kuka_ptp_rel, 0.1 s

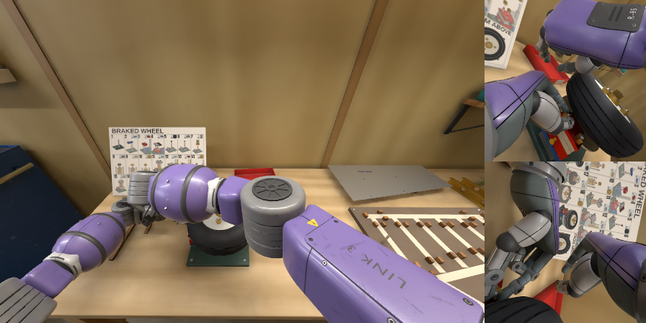R joints 100 -22 -96 50 28 -80 21, 581 162 948, 40 -66 -64, 75 63 -19, 8, tips 15 31 124, 15 63 125, 7 43 74, -10 41 66. L joints 58 37 -37 55 133 -78 -17, 493 155 907, -49 -85 -17, -87 49 4, 1, tips 16 -35 124, 16 -59 124, 6 -44 72, -10 -41 64. Torso joints 454. Base. Head 0 34. Camera 164 0 1358, 83 0 -56, 0 -100 0

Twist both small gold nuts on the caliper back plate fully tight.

R: PTP_REL {A1 0.01, A2 0.03, A3 0.00, A4 0.06, A5 0.00, A6 -0.03, A7 0.02}
R: GRIP(7.7)
L: PTP_REL {A1 -5.03, A2 2.19, A3 2.25, A4 6.96, A5 0.45, A6 7.71, A7 1.78}
L: GRIP(6.9)
L: SET_ring({ring_x 0.0, ring_y -1.0, ring_z 0.7})
